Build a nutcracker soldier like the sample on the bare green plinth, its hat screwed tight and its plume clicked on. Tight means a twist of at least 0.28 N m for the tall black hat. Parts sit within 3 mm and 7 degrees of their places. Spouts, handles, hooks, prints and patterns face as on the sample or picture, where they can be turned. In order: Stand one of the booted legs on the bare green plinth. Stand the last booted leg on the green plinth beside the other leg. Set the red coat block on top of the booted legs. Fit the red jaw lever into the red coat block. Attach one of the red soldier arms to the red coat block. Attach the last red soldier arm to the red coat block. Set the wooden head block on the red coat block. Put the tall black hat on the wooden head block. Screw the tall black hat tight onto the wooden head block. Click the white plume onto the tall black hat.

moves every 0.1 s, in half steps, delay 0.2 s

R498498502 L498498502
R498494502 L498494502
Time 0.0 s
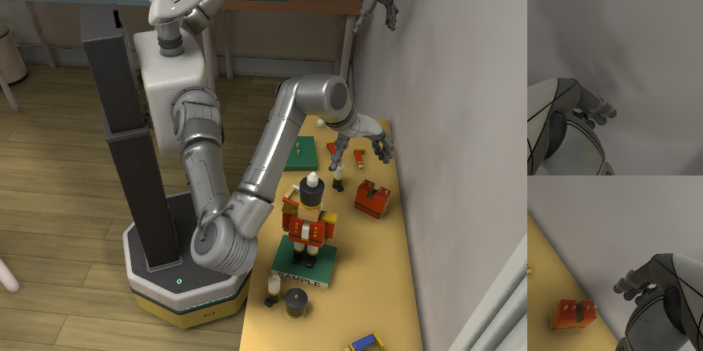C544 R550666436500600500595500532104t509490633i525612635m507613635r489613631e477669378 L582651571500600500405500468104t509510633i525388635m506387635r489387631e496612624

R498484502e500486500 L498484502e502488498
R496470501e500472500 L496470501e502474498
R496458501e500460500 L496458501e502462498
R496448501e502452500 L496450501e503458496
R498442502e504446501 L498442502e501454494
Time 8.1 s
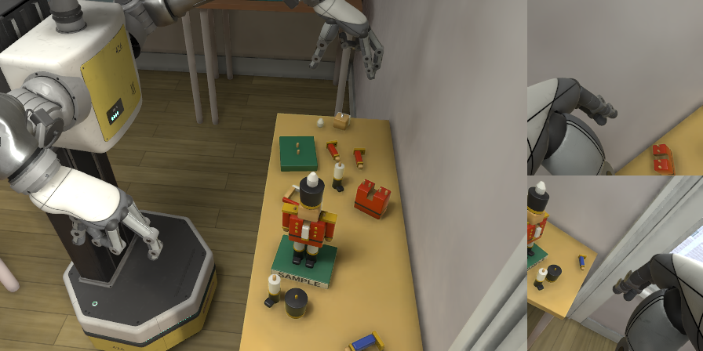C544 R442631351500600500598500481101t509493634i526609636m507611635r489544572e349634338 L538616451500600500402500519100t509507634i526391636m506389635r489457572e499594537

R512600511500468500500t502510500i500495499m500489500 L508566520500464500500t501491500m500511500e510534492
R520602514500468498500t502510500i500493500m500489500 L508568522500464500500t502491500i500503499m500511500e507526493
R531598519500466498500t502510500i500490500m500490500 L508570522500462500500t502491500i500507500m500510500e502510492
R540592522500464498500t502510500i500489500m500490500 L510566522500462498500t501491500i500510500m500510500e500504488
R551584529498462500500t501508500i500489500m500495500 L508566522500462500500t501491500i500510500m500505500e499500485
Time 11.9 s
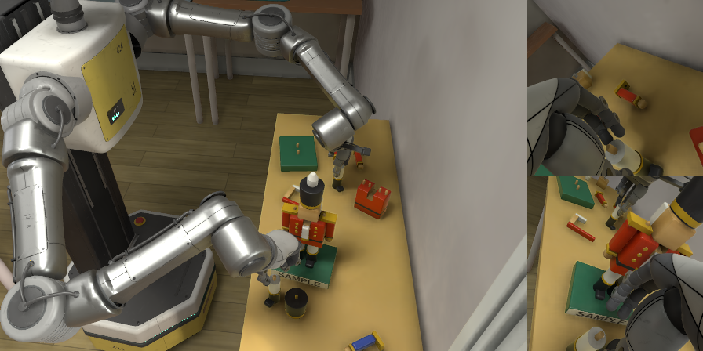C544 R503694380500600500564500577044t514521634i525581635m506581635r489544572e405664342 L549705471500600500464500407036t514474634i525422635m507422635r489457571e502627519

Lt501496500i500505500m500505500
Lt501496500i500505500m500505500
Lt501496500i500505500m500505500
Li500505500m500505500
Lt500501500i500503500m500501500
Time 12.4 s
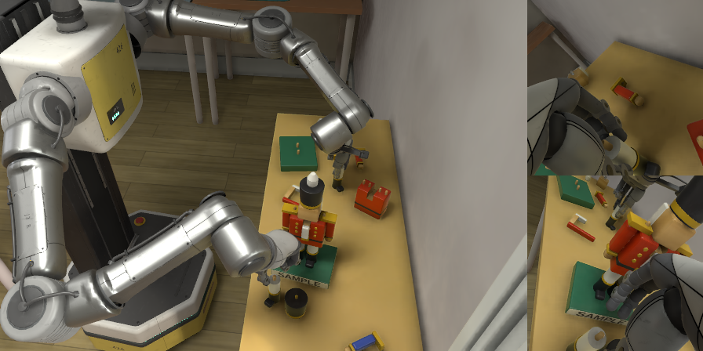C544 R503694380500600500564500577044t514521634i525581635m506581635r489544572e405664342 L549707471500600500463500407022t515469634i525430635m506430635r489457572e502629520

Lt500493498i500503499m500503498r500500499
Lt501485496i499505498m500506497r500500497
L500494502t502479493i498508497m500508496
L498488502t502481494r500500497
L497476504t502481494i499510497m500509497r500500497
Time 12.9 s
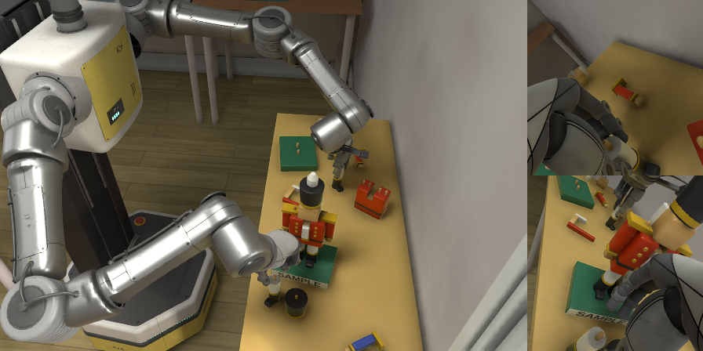C544 R503694380500600500564500577044t514521634i525581635m506581635r489544572e405664342 L549707471500600500463500407019t516467634i526432635m507432635r489457570e502629520

L497470504t501482495r500500497
L498478502t501482495r500500497
L498490502t501482494i498510497r500500497
Lt501482494r500499497
Lt501482494r500499497
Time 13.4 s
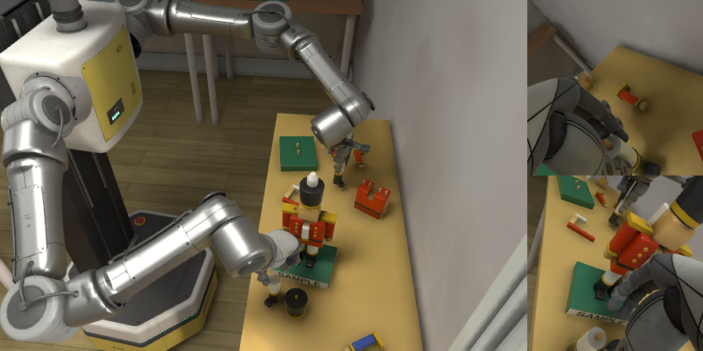C544 R502694380500600500564500577044t514521634i525581635m506581635r489544572e405664342 L549702471501600500463500407018t516466634i526432635m507432635r489457566e502626521

L500498502500504500500t501482494
L498498502500522500500t501482494r500499498
L497498504500546500500t501482494
L499498504500566500500t501482494r500498499
L499498504500578500500t501482494
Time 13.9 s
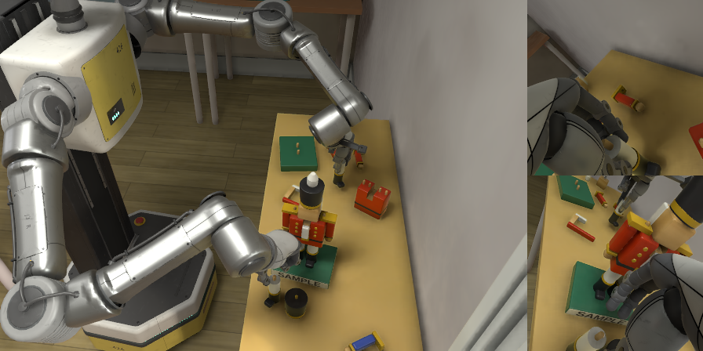C544 R503694380500600500564500577044t514521634i525581635m506581635r489544572e405664342 L549702471500600500457500410018t516466634i526432635m507432635r489455561e502625522

L497498504500584500500t501482494
L497496504500584500500t501482494
L498496502500584500500t501482494
L495494503498580500500t501482494
L486478518498564500500t501482494
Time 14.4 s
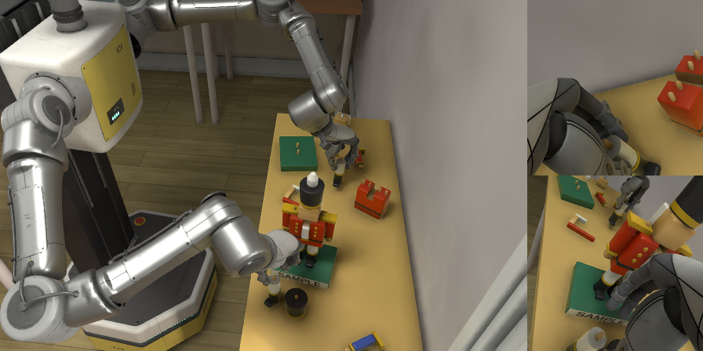C544 R502694380500600500564500577044t514521634i525581635m506581635r489544572e405664342 L549702471500600501409500458018t516466634i526432635m507432635r489453560e504617538

L476460536498548500500t502482494
L460446557498542502500t502482494
L446444577498540502500t502482494
L437452587498538502500t502482494
L435464591498538502500t502482494
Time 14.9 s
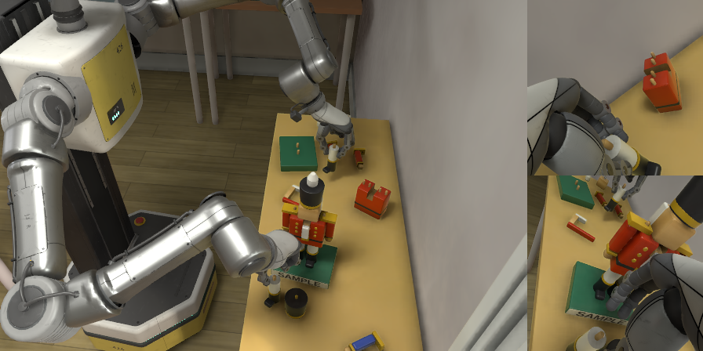C544 R503694380500600501564499577044t514521634i525581635m506581635r489544572e405664342 L543694479501600500401501517018t516466634i526432635m507432635r489453560e502610560

L435482591498538502500t502482494
L437498589498538502500t502482494
L448512577500538502500t502482494
L459522561500538502500t502482494
L474526536500538502500t502482494
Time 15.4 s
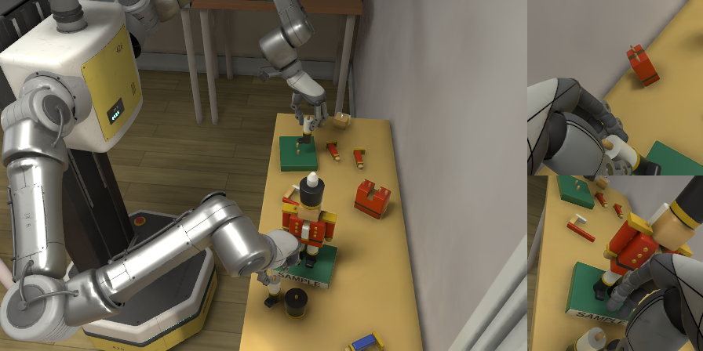C544 R502694380500600501564499577044t514521634i525581635m506581635r489544572e405664342 L526689502502600498413502550018t516466634i526432635m507432635r489453560e488603591

L489526516500536500500t502482494
L499516506500524500500t502482494
Lt502482494
Lt502482494
Lt502482494
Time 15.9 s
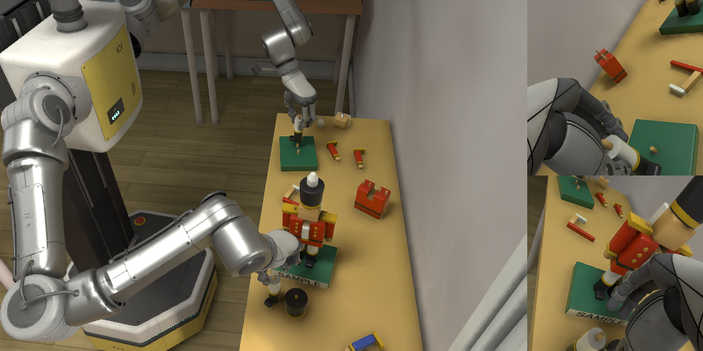C544 R503694380500600500564500577044t514521634i525581635m506581635r489544572e406664342 L522694508501600498431502573018t516466634i526432635m507432635r489453560e481605602

Lt502482494
Lt502482494
L498500500t502482494
Lt502482494
Lt502482494
Lt502482494
Lt502482494
Lt502482494
L498504500t503474490i497514495m499513494
L498514500500498500500t503472489i497515495m499514494
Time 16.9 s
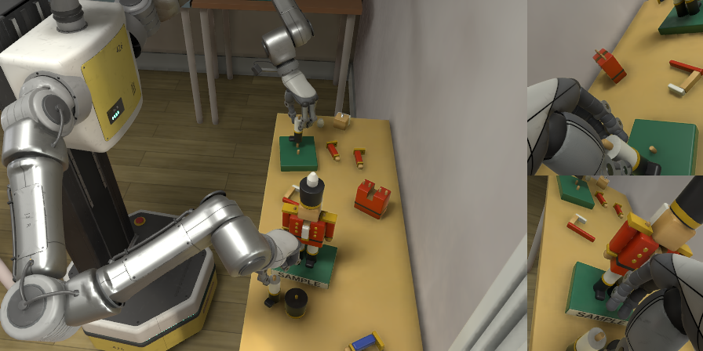C544 R503694381500600500564500577044t514521634i525581635m506581635r489544572e405664342 L522694508501600498431502572018t516466634i526432635m507432635r489453560e481606602

L498518500t503471488i497517494m499515493
L500518500t503471489m499515494
L498516500t503471489
L498514502t503471489
L498512502t503471488
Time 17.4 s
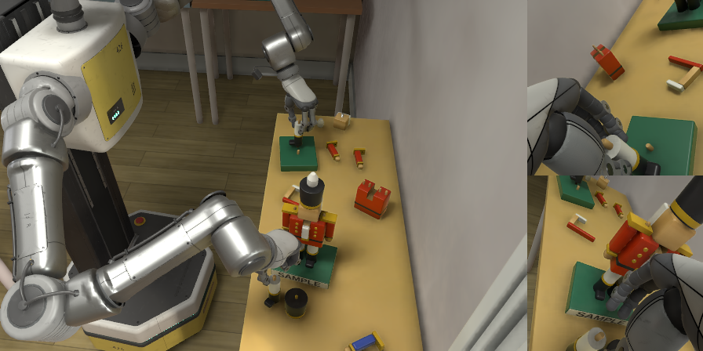C544 R503694381500600500564500577044t514521634i525581635m506581635r489544572e405664342 L522698508501600498430502572017t516466634i525432635m506433635r489453560e483607601

Lt503471488
Lt503471488
Lt503471489
L497508504t503472489
L497512504t502472489
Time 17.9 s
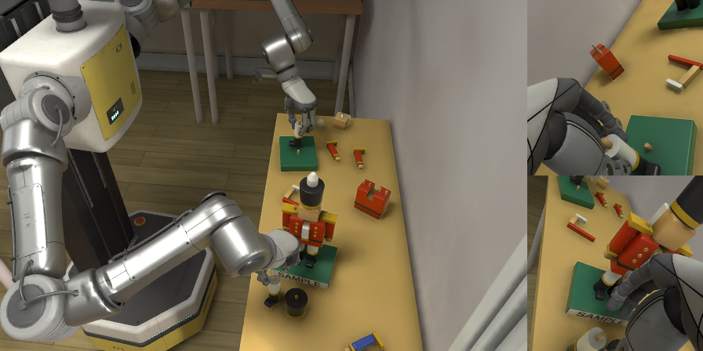C544 R502694380500600500564500577044t514521634i525581635m506581635r489544572e406664342 L522699508501600498430502572016t516465634i525432635m506433635r489453560e483608601

L497518504t502472489
L497522504t502472489
L497526505t502472489
L497528505t502472489m501513494
L496530507t502472489
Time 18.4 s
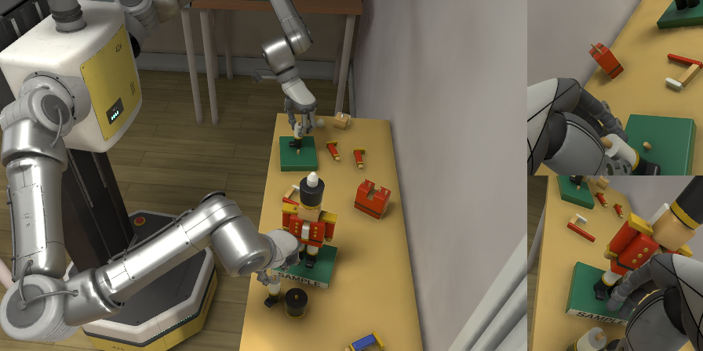C544 R502694380500600500564500577044t514521634i525581635m506581635r489544572e406664342 L522700508501600498430502572016t516465634i526432635m505434635r489453560e483609601

L496526507t502472489
Lt503471488i497516494m499514494
L495518505t503471488
Lt503471488
Lt503471489i497516495
R500510502t501503500i500497500m500497500 L498512502t501485496i499508498m500507498e506500493
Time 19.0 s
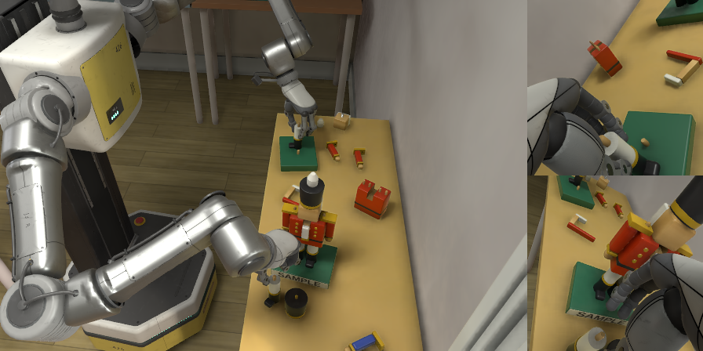C544 R502694380500600500564500577044t514521634i525581635m506581635r489544572e406664342 L522703508501600497430503572016t516465633i526432635m506434634r489453560e484611601

R500534502498496502500t501504500i500496500m500496500 L498502500500500500500t500501500i500501500m501500500e503496495
R500550500t500501500i500500501m500499500 L498498498i500500499m500499500e503498496
R500550500t500506499i500498500m500497499r500500499 Li500499500e502500498
R498540502t500501500m500499500 Lt500499500m500499500
R498526502t500503500i500494499m500496500 Lt500499499i500498500m500498500
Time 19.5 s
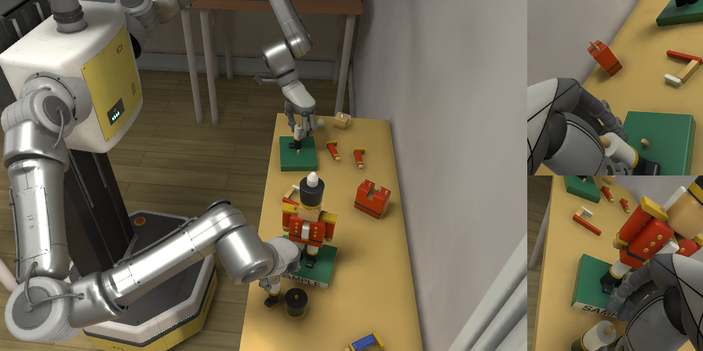C544 R503702380499600500562501578039t514523634i526579636m506578635r489544572e406666343 L523703508501600497430503572020t515468634i526431635m506433634r489453560e484610600

R498514502t500502501i500495500m500496501 L498482502t499503500i500495500m500495500
Rt501503500i500496500m500495500r500500501 L497454504t499508500i500492500m500490500r500502505
Rt501504500i500496500m500495500 L502424511500496500500t499508500i499494500m501492500r500503507
Rt501504500i500496500m500495500 L509404524500490500500t499505500m501496501r500503507
Rt501504500i500496500m500495500 L519396539500486500500t500501500r500501506
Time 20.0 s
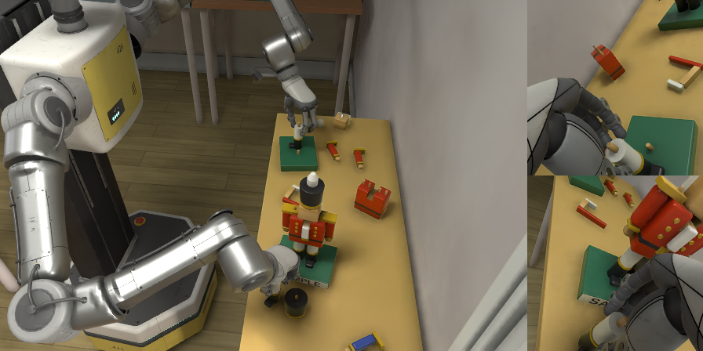C544 R503707380499600499562501578028t515528634i525572635m506572635r489544571e405670344 L522697508501600498430503572033t515473634i526424635m506425635r489455563e483608601

Rt501504500i500496500m500495500 L526400552500480502500e455458532
Rt500499500i500495500m501498500 L533406560500478502500
Rt500503499i500499500m500498499r500500499 L535410560502476502500
R498496500t501512497i499497499m500495498r500500497 L530420555502478500500
R498492500t502520494i499494497m499493496 L525432546502482500500
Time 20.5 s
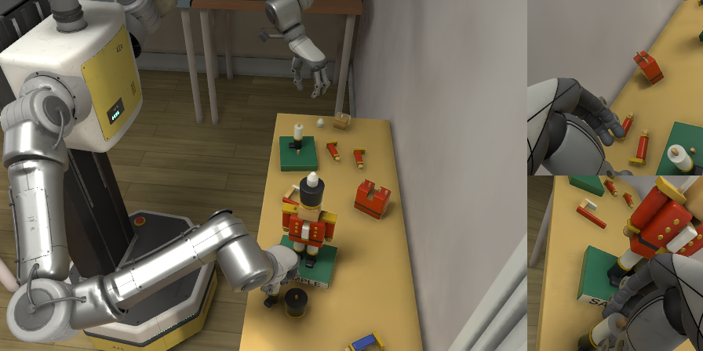C544 R503707380500600499562501578021t515530634i526567636m507567636r489544572e405669344 L529671521501600498420502559037t514476634i525423635m507423635r489457571e471596610

R498482500t502518495m500492496r500500497 L518446534500486500500
R498472502t501517495i499491497m500491496r500500497 L513462525500490500500
R498472502t501517496r500500497 L507478514
Rt501517495r500500497 L503490507
Rt501518495r500500497
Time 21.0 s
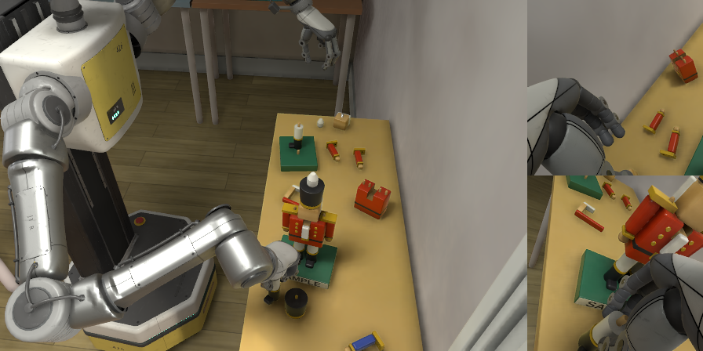C544 R503703380500600499562501578018t516533634i526568635m507566635r489544567e405668343 L535656530501600498412501548037t514476634i525423635m507423635r489457571e464593614

Rt502518494i498491497r500501497
Rt502518494i498490497m499490496r500501497
R502482502t502519494
R506454501500502500500t502519494r500501498
R512422502500506500500t502519494
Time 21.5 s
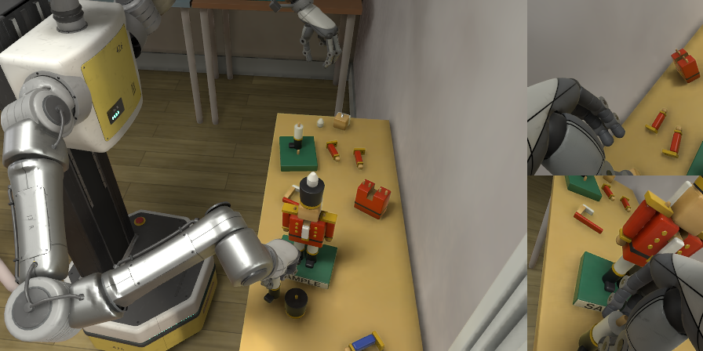C544 R503702380499600499562501578017t516533634i526568635m506566635r489545562e405667343 L535656531501600498412501548037t514476634i525423635m507423635r489457571e463593615

R516400503500508500500t502519494r499501499
R520388504500510500500t501519494r499501499
R522384502500510500500t501519494
R522384502500510500500t501519494
R522384504500510498500t501519494m500491497
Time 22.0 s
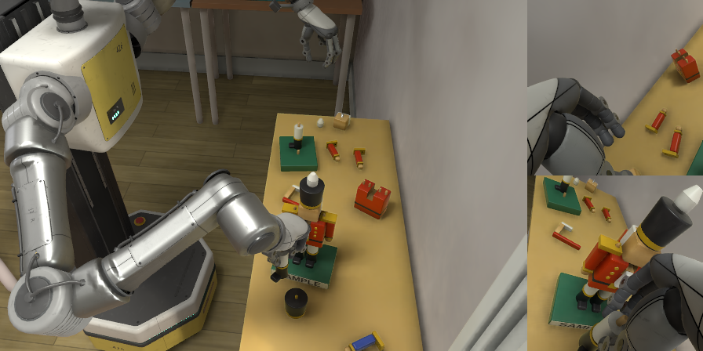C544 R507679381499600499567501574017t516533634i526568635m506566635r489546560e411658341 L535656531501600498412501548037t514476634i525423635m507423635r489457571e464593614

R521384506500510500500t501519494
R523386509500510500500t501519494
R523388517500512500500t501518494
R525390528500512500500t501518494
R526394542500514500500t501519494
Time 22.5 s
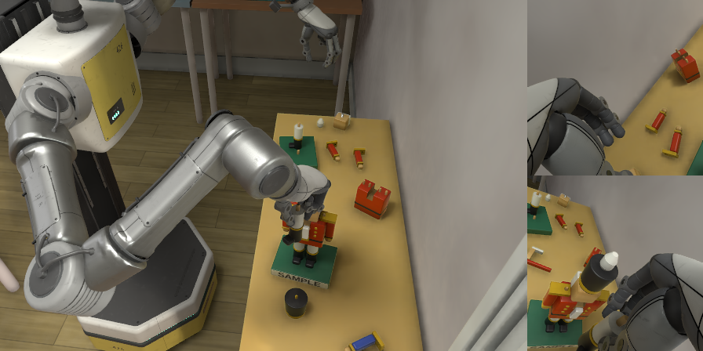C544 R513649382499600499574501568017t516533634i526568635m506566635r488546560e423643342 L535656531501600498412501548037t514476634i525423635m507423635r489457571e464593614

R525402558500514498500t501519494
R524414572500514498500t501519494
R526428585500514500500t501518494
R526440595500514500500t501518494
R524452603500514498500t501519494
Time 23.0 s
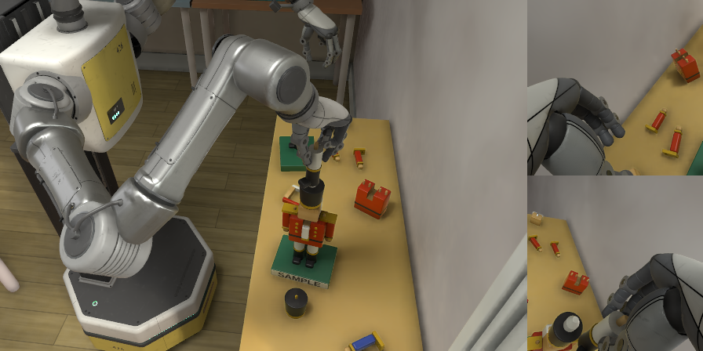C544 R520625394499600500581501559017t516533634i526568635m506566635r488546560e438628350 L535656531501600498412501548037t514476634i525423635m507423635r489457571e463593615

R521464608500512498500t501519494
R518476610500512498500t501518494
R518484612500512498500t501518494
R516490613500510498500t501518494
R516496613502510498500t501518494
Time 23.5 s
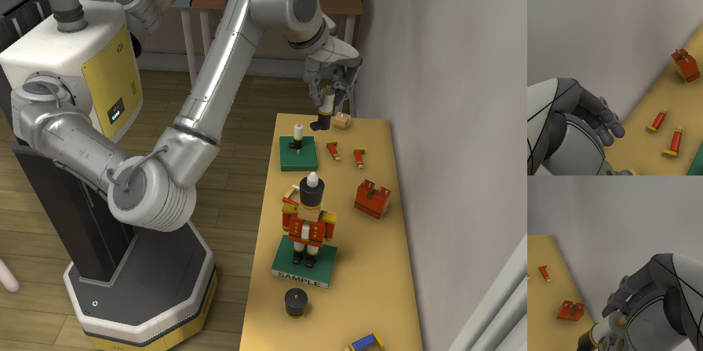C544 R527614425499600500588501547017t516533634i526568635m506566635r488546560e454619364 L535656531501600498412501548037t514476634i525423635m507423635r489457571e463593615

R514500613502510500500t501518494
R512506611500510500500t501518494
R512514611500512498500t501518494
R510522610500512498500t501518494
R507530607500512498500t501518494
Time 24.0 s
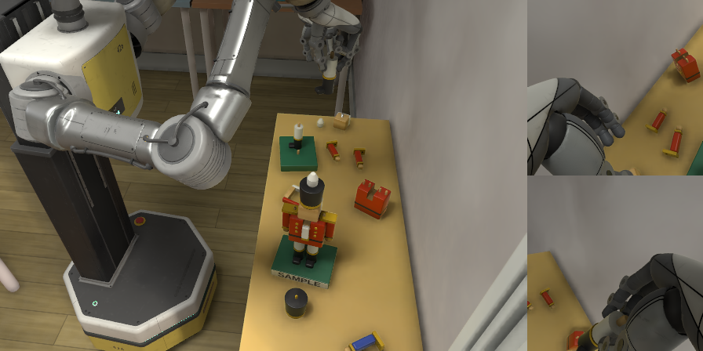C544 R532614455498600500592502538017t516533634i526568635m506566635r488546560e467614383 L535656531501600498412501548037t514476634i525423635m507423635r489457571e463593615

R502542602500514498500t501518494
R499554598502514498500t501518494
R494568589502514500500t501518494
R491580576502514500500t501518494
R486592560500514498500t501518494
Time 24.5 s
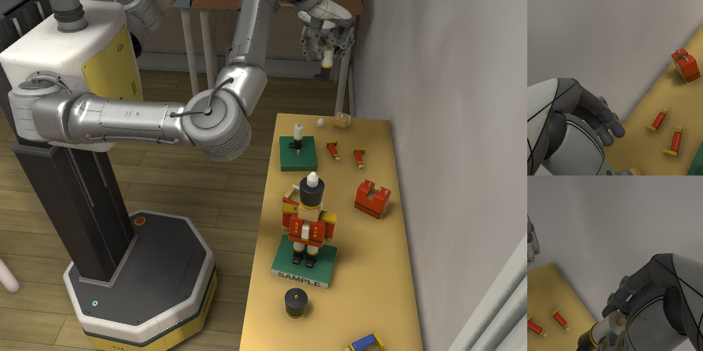C544 R534625483499600500596501527017t516533634i526568635m506566635r488546560e476616403 L535656531501600498412501548037t514476634i525423635m507423635r489457571e463593615

R481600543500512498500t500518494
R476606528500510500500t500518494e500564508
R474608517502510500500t500518494
R473610511502510500500t500518494
R474612509500510500500t500518494
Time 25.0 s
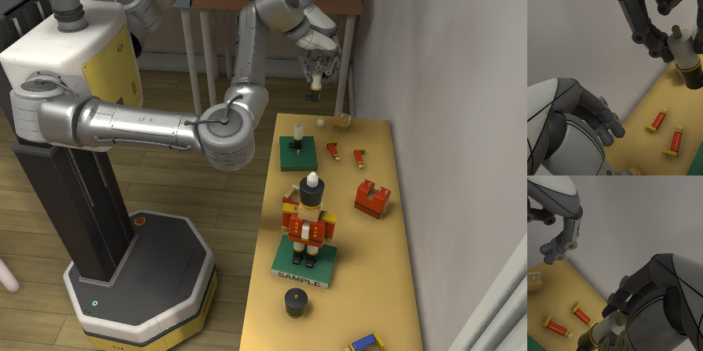C544 R530652496499600500599501515017t516533634i526568635m506566635r488546560e479630412 L535656531501600498412501548037t514476634i525423635m507423635r489457571e464593614

R474610509500510500500t500518494
R474608509500510500500t500518494e489566506
R476598507500508500500t500518494e489556506
R481582504500506500500t500518494
R487562503500504500500t500518494
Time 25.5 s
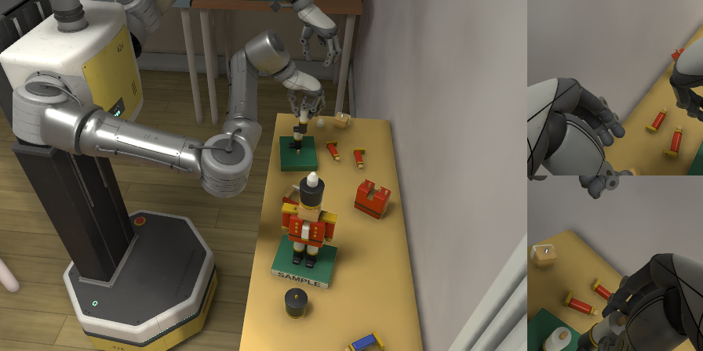C544 R524681499499600501600501506017t516533634i526568635m506566635r488546560e476649412 L535656531501600498412501548037t514476634i525423635m507423635r489457571e464593614

R492544500t500518494
R496524499500502500500t500518494
Rt500518494
Rt500518494
Rt500518494
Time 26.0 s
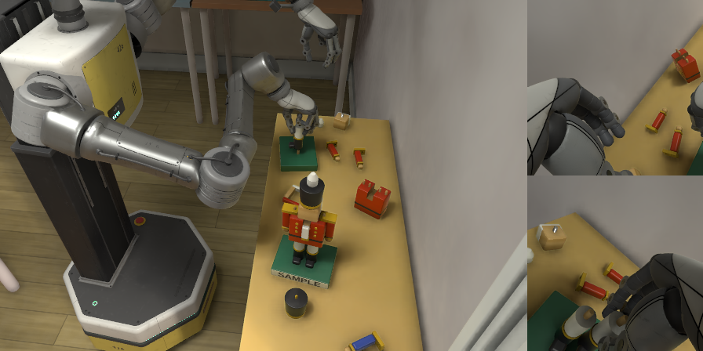C544 R522694500499600501600501503017t516533634i526568635m506566635r488546560e474658413 L535656531501600498412501548037t514476634i525423635m507423635r489457571e464593614

Rt500518494
Rt500518494
R496498497t500518494
R497498495t500518494i498489497
Rt500518494
R498498498t500518494
Rt500519494
Rt500519494
Rt500522492i498488496m500489495
R498504500500496498500t501528489i497485494m500486493
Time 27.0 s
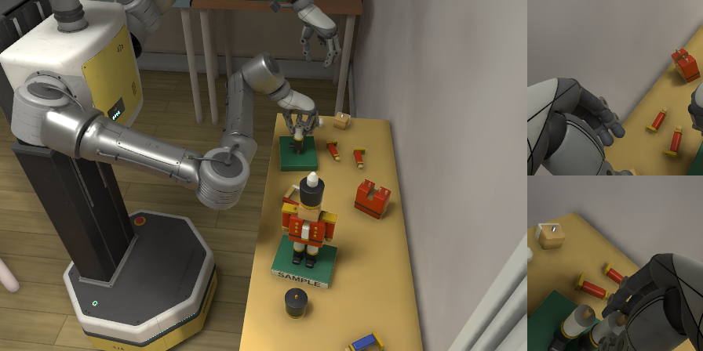C544 R522694500499600501600501503017t516533634i526567635m506566635r488546560e474658413 L535656531501600498412501548037t514476634i525423635m507423635r489457571e464593614

R498512500499494496500t501529488i497484494
R496518497499496496500t501530488m500485493
R498518498t501530488
R498516498t501530488i497484494
R498512500t501530488
R496512499t501530488
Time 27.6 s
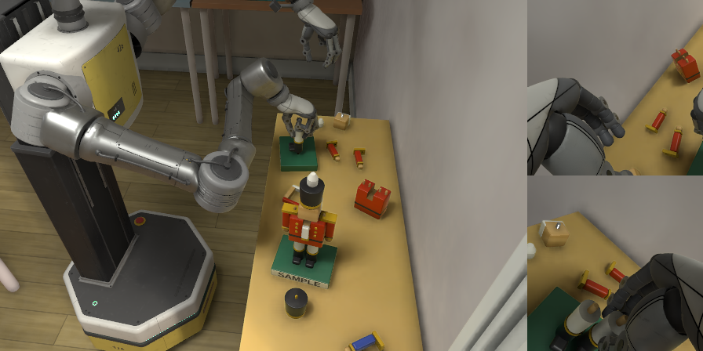C544 R522698500501600500600499506017t516534634i526567635m507566635r488546560e473660412 L535656531501600498412501548037t514476634i525423635m507423635r489457571e464593614

Rt502530488
R498508498502500500500t502530488
Rt502530488
Rt502530488
R496508499t502530488
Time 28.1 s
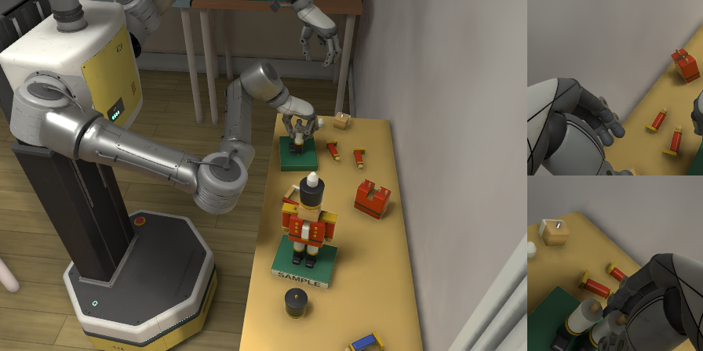C544 R522699500502600501600498506017t516534634i526567635m508566635r488546560e473661412 L535656531501600498412502548037t514476634i525423635m507423635r489457571e464593614

R496514499t502530488
R496520499t502530488
R496524497t502530488
R496526497t502529488
R496530497t502530488e496508499
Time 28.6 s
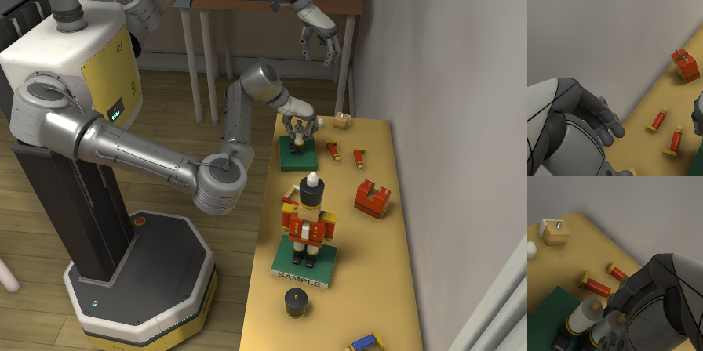C544 R522699500502600501600498506017t516534634i526567635m508566635r488546560e472662412 L535656531501600498412502548037t514476634i525423635m507423635r489457571e464593614

R496530497t502530489
R496524497t503530488i497485495m498485493
Rt503530488
Rt503530488
R496516499t503530488
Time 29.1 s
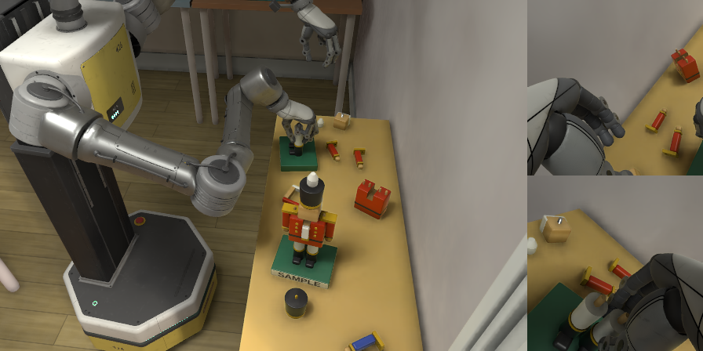C544 R522702499502600501600497506017t516534634i526567635m507566635r488546560e472662411 L535656531501600498412502548037t514476634i525423635m507423635r489457571e464593614

Rt502523492i498488496m500489496
R496506499t501508498i499496499m500496499
R498498500500500500500t500499500i499500500m500501500
Ri499500500
R498498498t500499500i500501500m500501500
Rm500501500
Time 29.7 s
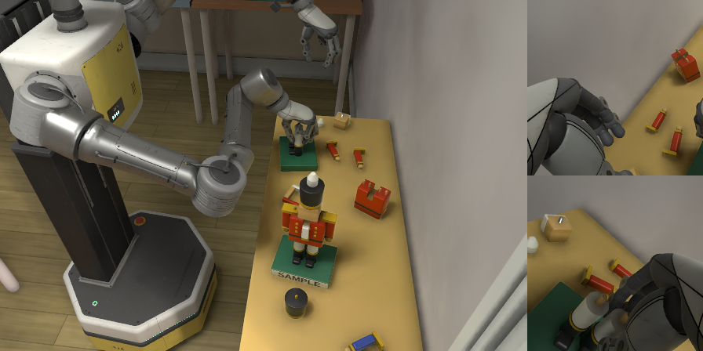C544 R522702500502600501600498506019t515532634i526568635m506566635r488546560e472663411 L535656531501600498412501548037t514476634i525423635m507423635r489457571e464593614

R496492497t500498500i500503500m500503500
R498468498t499494500i500507500m500508500r500499503
R504442491500502500500t499493500i500509500m501510500r500499506
R525436466500512500500i500505500
R551448441500524500500t500499500i499500500m501501501r501499506e509462484
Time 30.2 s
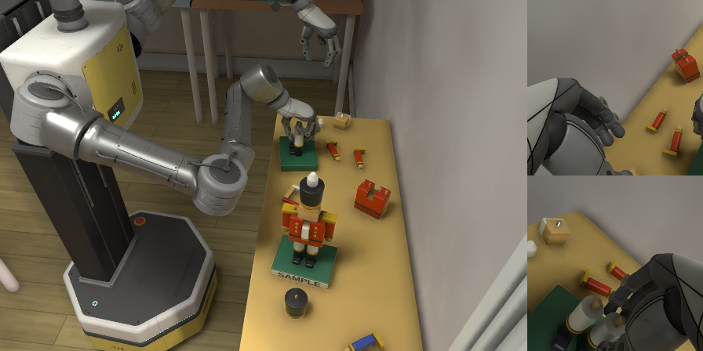C544 R523698499502600501600498506030t515527634i526574635m506572635r488546562e472662411 L535656531501600498412501548037t514476634i525423635m507423635r489457571e464593614

R569470422500532502500t500498500i500501500m500502501r501499505
R576490416500534502500t499495500i500505500m500506500r500498504
R576500416500534500500t499491500i500509500m500509500r500499503
R577502414498534500500t498490500i500511500m500511500
R577502414498534500500t498489500i500511500m500511500e503486496
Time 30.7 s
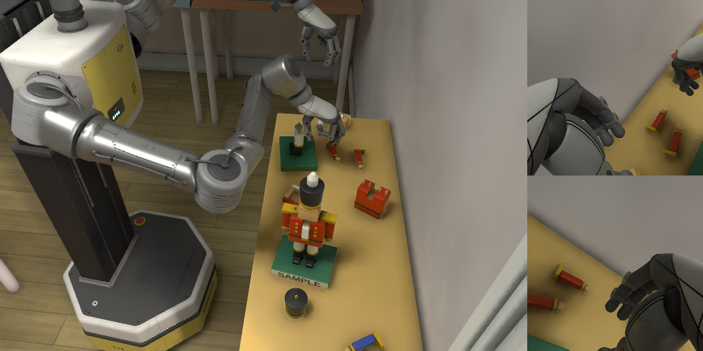C544 R536690484501600501599499485040t514522634i526579636m507579635r489544570e474654407 L535656531501600498412501548037t514476634i525423635m507423635r489457571e464593614

R578502416500534500500t498489500i500511500m500511500e505484505
R576504416500534500500t498489500i500511500m500511500e507486514
R572506419498532500500t498489500i500511500m500511500e508486520
R563506429498528498500t498490500i500509500m500510500
R550508443498524498500m500506500
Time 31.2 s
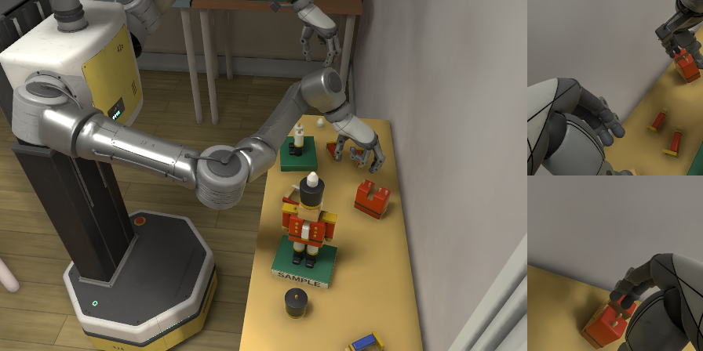C544 R559691460499600501588501453078t511504634i526599636m507599635r489543571e475651406 L535656531501600498412502548037t514476634i525423635m507423635r489457571e463593615

R532512464498516498500
R516516481498508498500
hold
R499504496
hold
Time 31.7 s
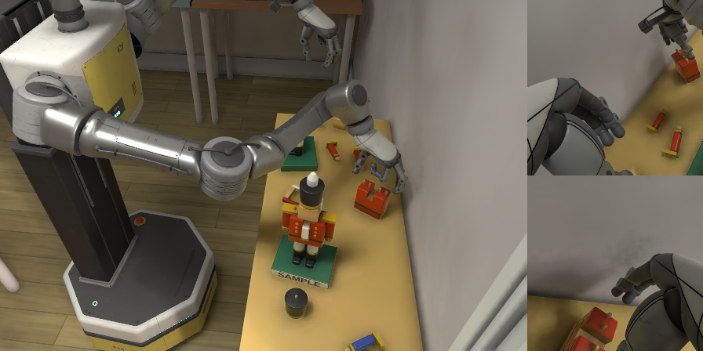C544 R569694449499600500580501440094t510496634i526606636m507606635r489543571e476649411 L535656531501600498412501548037t514476634i525423635m507423635r489457571e463593615

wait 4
R496498499
hold
hold
R496522497i500499500m500499500
R496546497t501503500i500496500m500495500
R496554499
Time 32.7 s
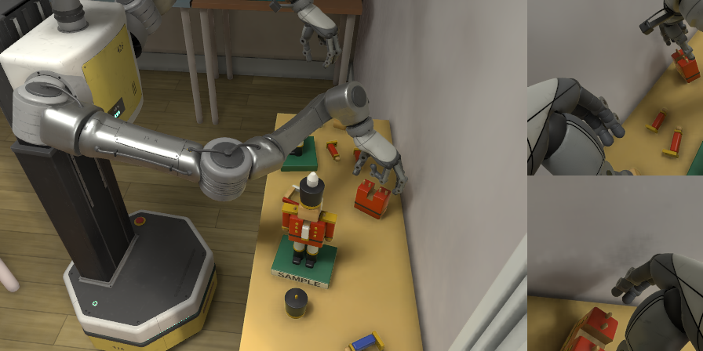C544 R569694449500600500580500440094t510496634i526606636m507606635r489543571e476650411 L535656531501600498412501548037t514476634i525423635m507423635r489457571e463593615

R498544500t501503500i500496500m500495500
R496532499t501503500i500496500m500495500
R496518499t501503500m500495500
R496508497t501503500i500496500m500495500
Rt501503500i500496500m500495500
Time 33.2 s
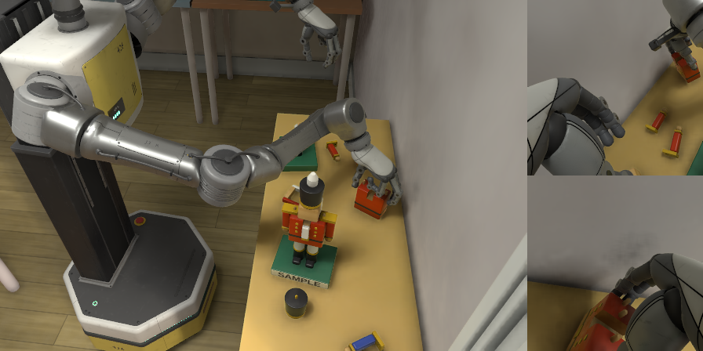C544 R569706449500600500580500440084t510500634i526600636m507600635r489543571e474656412 L535656531501600498412501548037t514476634i525423635m507423635r489457571e463593615

Rt501503500i500496500m500495500
Rt500499500i500496500m500500499
Ri500496500m500501500
Rt500506500i500499500m500497500
Rt501518500i499495500m500492499r500500497
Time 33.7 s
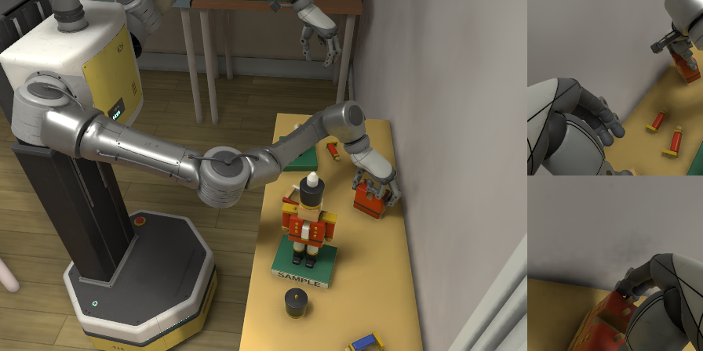C544 R569707449500600500580500440077t511502634i526594636m507595635r489543571e474657412 L535656531501600498412501548037t514476634i525423635m507423635r489457571e463593615

R498496500t502527499i499490500m500487498
R498492500t501527499i499488500m500486498r500500497
R498486500t501528498i499486499m500485498r500500497e504488503
R496474497t501527498r500500497
R496468499t501527498r500500497
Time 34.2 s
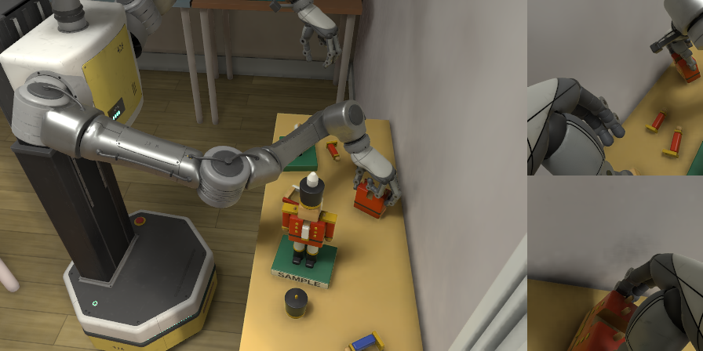C544 R569707449500600500580500440073t511505634i526594636m507594635r489543568e474657413 L535656531501600498412501548037t514476634i525423635m507423635r489457571e463593615

R498474500t501528498r500501497
R498488500t501528498r500501497
Rt501528498r500501497
R496498499t501528498r500501497
R496496499t501528498
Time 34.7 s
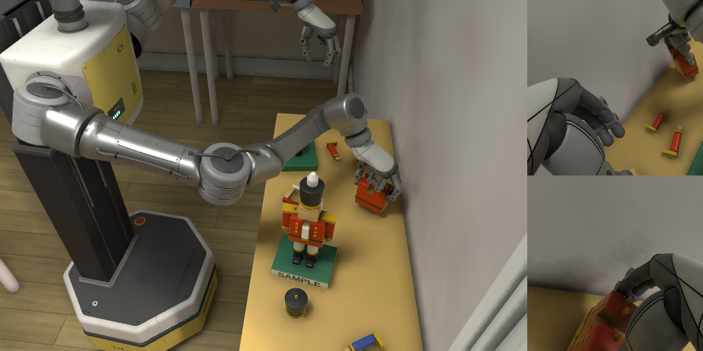C544 R569702449500600500580500440073t511505634i526593635m507593635r489544563e475654412 L535656531501600498412501548037t514476634i525423635m507423635r489457571e463593615

R491484504500492500500t501528498r500501499
R485470513500482500500t501528498r500501499
R477464522500472498500t501528498
R472466527502464500500t501528498
R469468530502460500500t501528498
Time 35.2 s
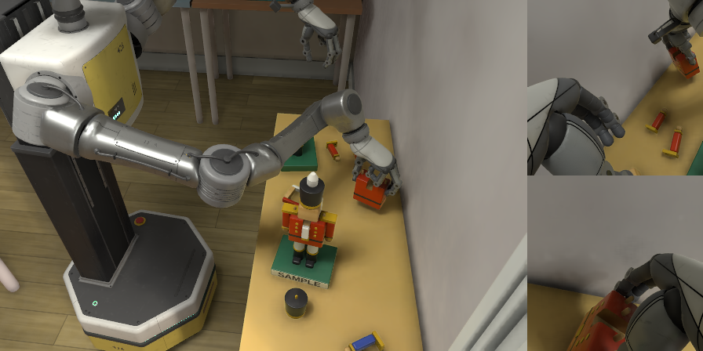C544 R568699451500600499585500447073t511505634i526593635m507593635r489546560e475653409 L535656531501600498412501548037t514476634i525423635m507423635r489457571e463593615

R471470531500460500500t501528498m499486498e496484471
R469470530500460500500t501528498
R471470531502460500500t501528498
R471470531502460500500t501528498
R470470529500460502500t501528498
